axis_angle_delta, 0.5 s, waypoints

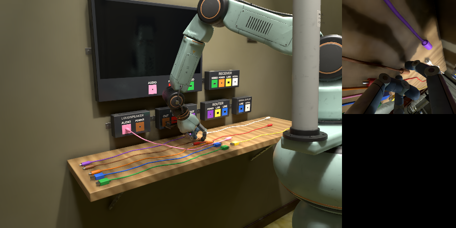R 475 66 810, 10 -56 -82, 14 -81 57, 34, tips 0 29 103, 20 11 146, -20 11 146. Base. Camera -368 763 1171, 81 -54 -22, -56 -83 -1

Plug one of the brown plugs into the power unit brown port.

position: 0.0 0.0 0.0; gripper: 0.6; thumb: 0.0 0.0 -0.1; index: -2.4 -1.4 -1.2; middle: 2.4 -1.4 -1.2
base: 0.0 0.0 0.0
